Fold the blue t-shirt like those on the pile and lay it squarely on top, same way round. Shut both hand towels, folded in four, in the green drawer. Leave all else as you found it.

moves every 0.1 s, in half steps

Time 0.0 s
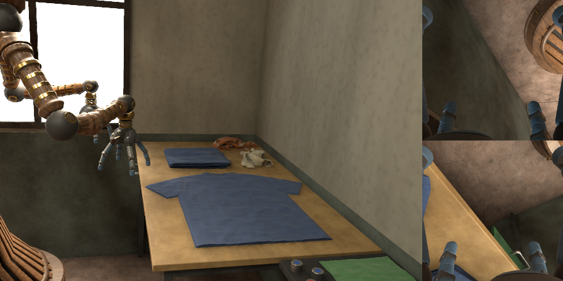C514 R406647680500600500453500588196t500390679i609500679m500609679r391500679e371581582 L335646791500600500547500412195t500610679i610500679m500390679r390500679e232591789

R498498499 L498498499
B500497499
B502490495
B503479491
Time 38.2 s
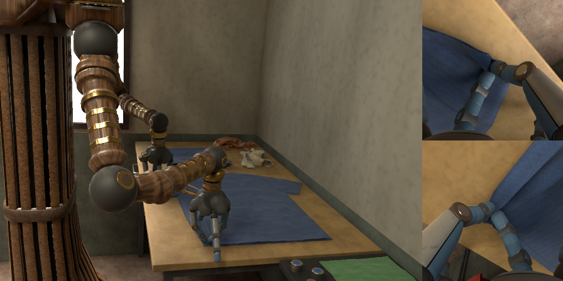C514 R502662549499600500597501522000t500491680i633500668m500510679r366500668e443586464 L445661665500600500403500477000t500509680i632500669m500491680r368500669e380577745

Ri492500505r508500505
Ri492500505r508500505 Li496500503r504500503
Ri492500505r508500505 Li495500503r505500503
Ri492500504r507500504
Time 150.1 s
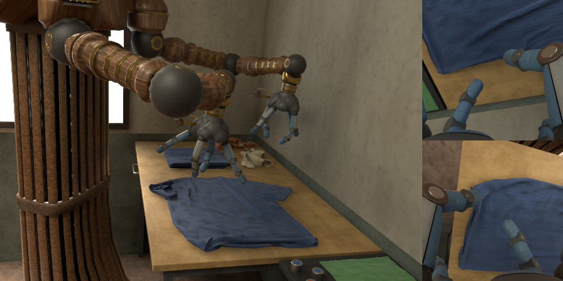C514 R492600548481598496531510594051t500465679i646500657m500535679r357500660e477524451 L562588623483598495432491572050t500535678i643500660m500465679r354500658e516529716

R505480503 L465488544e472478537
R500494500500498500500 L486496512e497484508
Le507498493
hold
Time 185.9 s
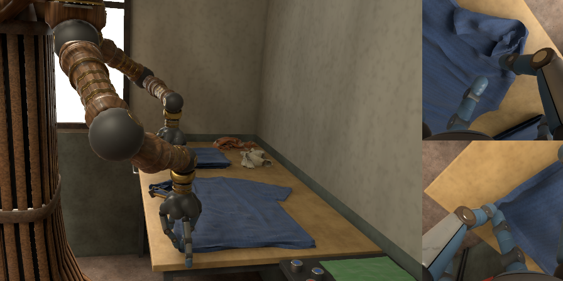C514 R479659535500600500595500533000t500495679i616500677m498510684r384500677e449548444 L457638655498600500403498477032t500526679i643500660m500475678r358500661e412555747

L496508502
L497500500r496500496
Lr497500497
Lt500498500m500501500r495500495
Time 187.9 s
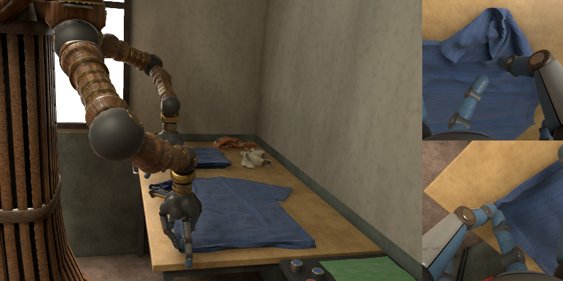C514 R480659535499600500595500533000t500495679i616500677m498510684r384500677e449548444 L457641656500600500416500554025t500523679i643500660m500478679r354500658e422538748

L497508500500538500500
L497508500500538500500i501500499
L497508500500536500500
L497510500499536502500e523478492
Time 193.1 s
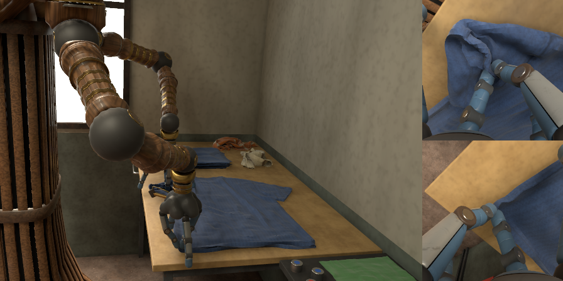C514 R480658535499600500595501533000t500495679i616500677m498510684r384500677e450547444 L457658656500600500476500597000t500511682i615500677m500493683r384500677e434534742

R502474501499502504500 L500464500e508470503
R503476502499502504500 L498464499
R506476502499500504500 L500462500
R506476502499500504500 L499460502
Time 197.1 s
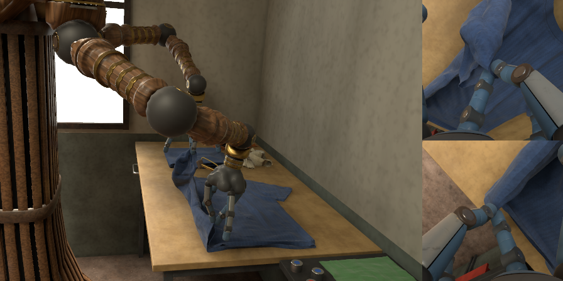C514 R508638541477597494593524527000t500495679i616500677m498510684r384500677e475537458 L483618661500600500476500597000t500511682i615500677m500493683r384500677e438501743

R518502505e521498519 L532500510e514498490
R518502505499502502500 L532502510
R519502504 L533504509
R518506505499500504500 L533512509
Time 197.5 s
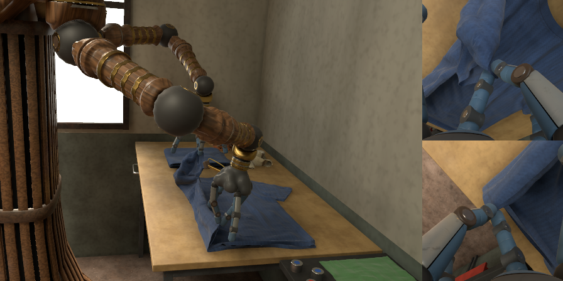C514 R512639542475597494593526526000t500495679i616500677m498510684r384500677e478537461 L491619663500600500477500597000t500511682i615500677m500493683r384500677e440502742

R518504505 L533514509
R518506505499502502500 L535520510
R518508505499502502500 L535524510e516520487
R517508504498500503500e520502524 L533526509e522518486
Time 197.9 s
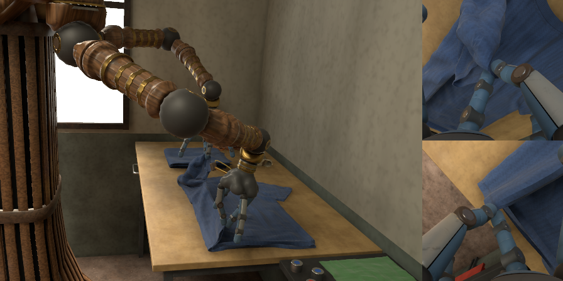C514 R516641543472596493592528526000t500495679i616500677m498510684r384500677e481539465 L499625665499600500477500597000t500511682i615500677m500493683r384500677e443505739

R515508503498500503500 L533526509501500498500
R517508504499500502500 L533528509
R514512505500502503500 L530534506
R514508505499502502500 L530528509
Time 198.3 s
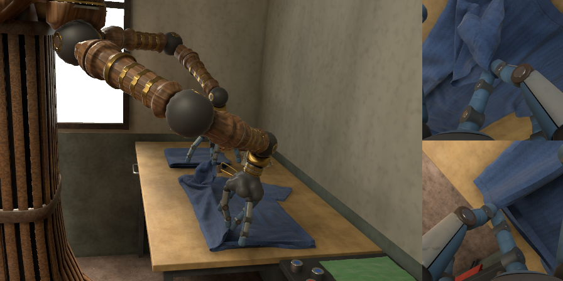C514 R520643544470595493592531525000t500495679i616500677m498510684r384500677e484539469 L507631667499600500477500597000t500511682i615500677m500493683r384500677e446511737

R514510505498500503500 L529528508
R514512505 L529528508
R512512504499500502500 L527528507e518520481
R510512502499502502500 L524526507
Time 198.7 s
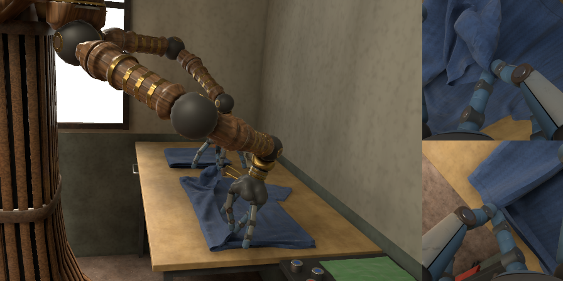C514 R524646545468594492591533524000t500495679i616500677m498510684r384500677e486541473 L514638669500600500477500597000t500511682i615500677m500493683r384500677e449516734

R510514502499502502500 L524524507
R509514504500500503500 L523526506
R509514504499500504500 L523528506
R509514504 L520528507
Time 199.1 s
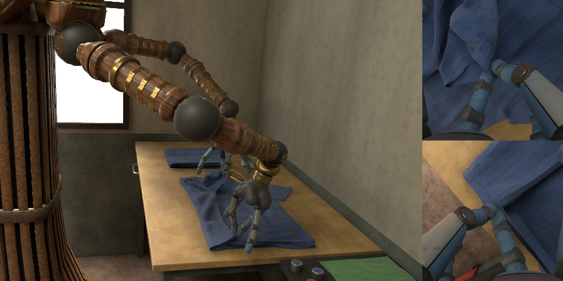C514 R526650545465593491590536523000t500495679i616500677m498510684r384500677e488544477 L519644670500600500477500597000t500511682i615500677m500493683r384500677e451521731

R508514503499500502500 L518526505
R506514502499500502500 L518524505
R504516501498502503500 L518524505
R503516502 L517526504e515518479
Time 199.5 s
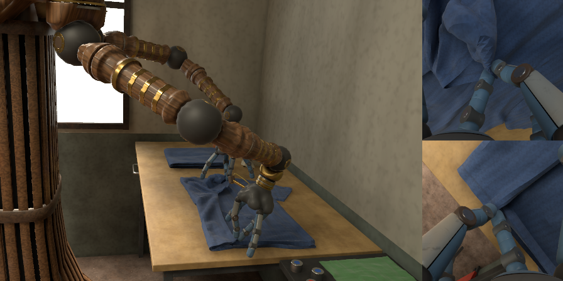C514 R528654545462592491590539522000t500495679i616500677m498510684r384500677e489546480 L523650671500600500476500597000t500511682i615500677m500493683r384500677e453526728

R503516502499500502500 L514524505e514518480
R503516502499500502500 L512522504
R502516501498500503500e510510527 L511522505
R500516500498502503500e510508527 L511520505
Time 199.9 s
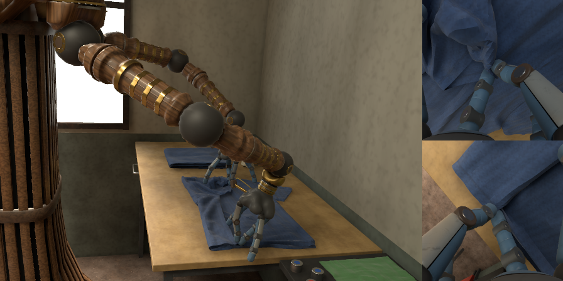C514 R529657546460591490589541522000t500495679i616500677m498510684r384500677e490549484 L527655672500600500477500597000t500511682i615500677m500493683r384500677e455529725

R499516502 L509518504
L504510501
R497502500500500500500
hold
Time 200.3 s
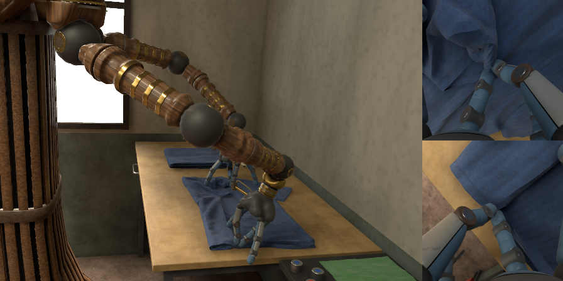C514 R529659546460591490588542521000t500495679i616500677m498510684r384500677e491549486 L528657672500600500477500597000t500511682i615500677m500493683r384500677e455531723

hold
hold
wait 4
R502498501 L500500503
R506498502 L505500503
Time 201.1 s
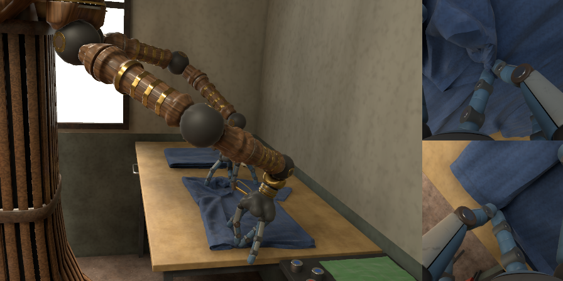C514 R529659546460591490589542521000t500495679i616500677m498510684r384500677e491550486 L528657672500600500477500597000t500511682i615500677m500493683r384500677e455531723

R510498502 L508500503
R510498502 L509500504
R510498502 L508500506
R510498502500500500500 L508498506
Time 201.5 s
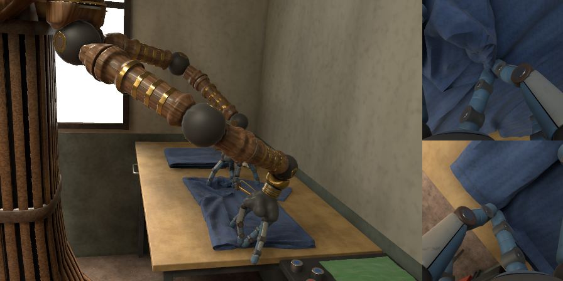C514 R532659546459591490588542521000t500495679i616500677m498510684r384500677e492550488 L531658673500600500476500597000t500511682i615500677m500493683r384500677e456532722

R510498502 L507498505
R508498503 L506500502
R504498501
L500498500
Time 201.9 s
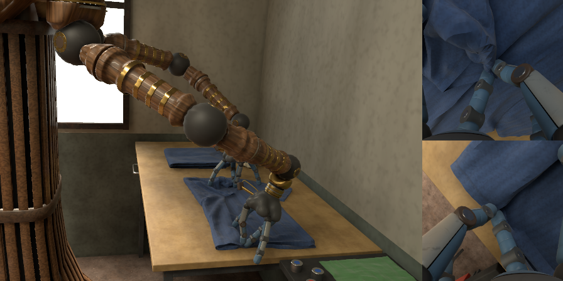C514 R534659547459591490588542521000t500495679i616500677m498510684r384500677e492550489 L532658673500600500477500597000t500511682i615500677m500493683r384500677e456533721

hold
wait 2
R502498501t500508495i501500499m502480490r499500499 L499498502t500486492i502500500m500517491r499500499
R503498502t500498498i512500494m502492495r489500494 Lt500496495i511500495m500506496r488500494
R503498502t500482502i524500486m502509498r480500488 L502498501t500512499i522500488m500488499r476500486
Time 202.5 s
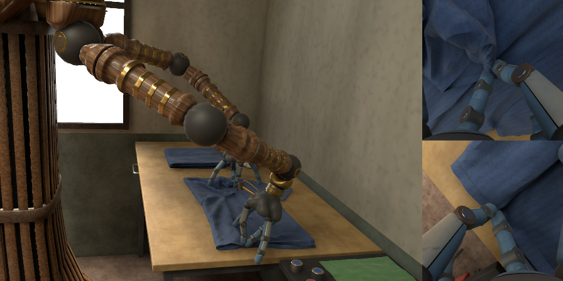C514 R535659547459591490588542521000t500495679i616500677m498510684r384500677e493550490 L532658674500600500477500597000t500511682i617500676m500493683r384500677e456533722

R503498502t500485498i523500486m502517495r473500483 Lt500517499i522500486m500481497r477500486
R505496503t500480500i520500485m502522496 L500496500t500518499i520500485m500476497r481500486
R505496503t500489499i509500492m500516498r489500491 Lt500509498m500484498
R506496502t500494500i506500494m500507500r496500496 L499496502t500502499i510500491m500493500r494500494
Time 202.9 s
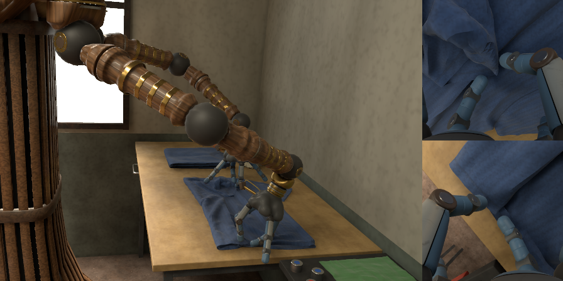C514 R536659547459591490588542521033t500474679i643500660m500526678r356500659e493550491 L533658674500600500476500597035t500528679i639500663m500474678r357500660e457533721

R504496501t500499500 L500496503
R506494502r495500496 L503490502i505500496
R509492504m500501501r495500496 L506484502i505500496
R514488505 L509480501i503500497r499500500
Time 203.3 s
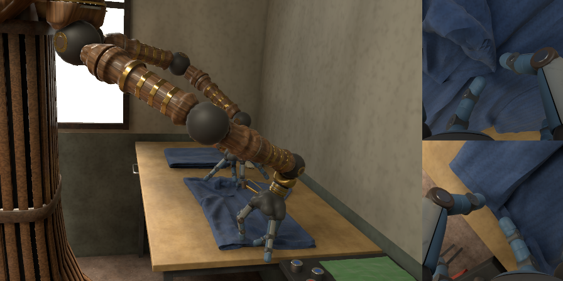C514 R538658548459591490588542521036t500472679i646500657m500527679r357500660e494549493 L534656674500600500476500597036t500528679i645500659m500472679r355500657e457532721

R517486504 L509476501i501500499
R517480504m500499500e516488523 L503456500i501500499e507476500
R515476506 L498434496i503500497e505460506
R514470505 L496424492i503500497e500456510
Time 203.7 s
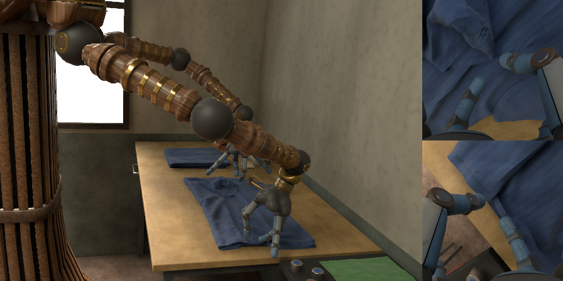C514 R542654549459591490588542521036t500472679i646500657m500527679r354500657e496547495 L536647674500600501477500597035t500528679i644500659m500472679r354500657e457526723

R512466504500498500500 L494426491499498502500e500462507
R504464508503494500500 L494434491502488504500e507466497
R494464513504490501500 L494442488503478507500e512474489
R491462513506486502500 L490444486503472510500e517474483
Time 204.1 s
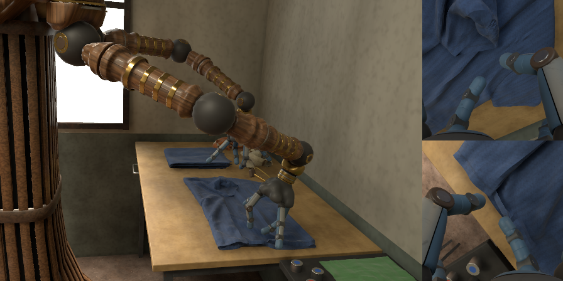C514 R544647550460591490587542525035t500472679i646500657m500527679r354500657e497543494 L534632671498600501468498595035t500528679i644500660m500472679r354500658e457517724

R491458513507484500500 L491440489503470510500e517472483
R489458516507484500500 L490440486503468510500e513476485
R489454516506484502500 L487440484505468511500e515476481
R489450519508482503500 L486442485505468511500e515474481
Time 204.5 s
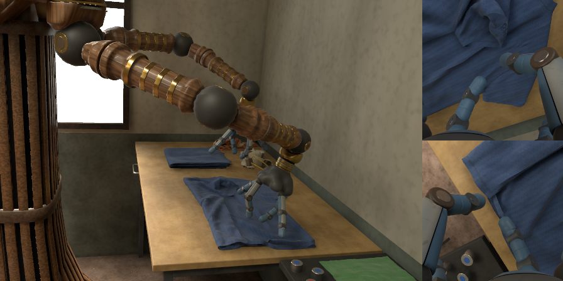C514 R542638553461591490583540538035t500472679i646500657m500527679r354500657e498539492 L532619668490599503447492584035t500528679i644500660m500472679r354500658e459509722

R487452518509482501500 L485444482505466511500
R489448519509482501500 L484444484505464511500
R486450520509480501500 L481450485504466512500e509478484
R488448521509480501500e508478503 L481452482502466511500
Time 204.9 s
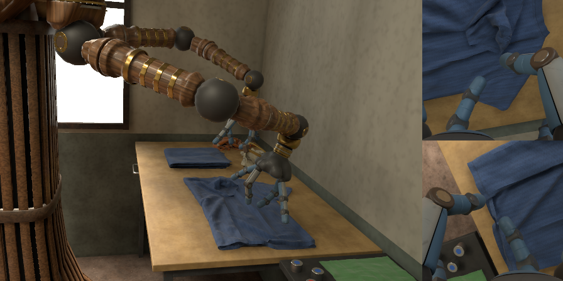C514 R540627558462592490576538553035t500472679i646500657m500527679r354500657e498534490 L529608665482598503427485567035t500528679i644500660m500472679r354500658e461502720

R489446519509482501500e508474506 L479454481503466510500
R489444519509482501500e509476509 L478456482505468511500
R486450520509480501500e509482509 L477464481505468511500
R489450519509480501500 L477468481503468510500
